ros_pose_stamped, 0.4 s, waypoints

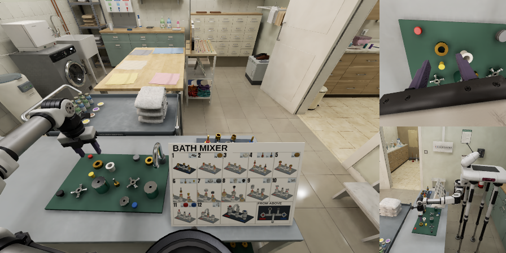R 649 418 968, 1 0 -100, 23 -97 1, 54. Base. Camera 254 0 1461, 75 0 -66, 0 -100 0
pose: {position: {x: 0.6486, y: 0.4185, z: 0.9679}, orientation: {x: 0.993, y: 0.118, z: 0.003, w: 0.003}}
gripper: {position: 0.0537}
base: {forward: 0.0000, left: 0.0000, turn_left: 0.000}

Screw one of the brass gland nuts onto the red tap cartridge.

pose: {position: {x: 0.6484, y: 0.4220, z: 0.8849}, orientation: {x: 0.993, y: 0.117, z: 0.000, w: -0.001}}
base: {forward: 0.0001, left: 0.0000, turn_left: 0.000}
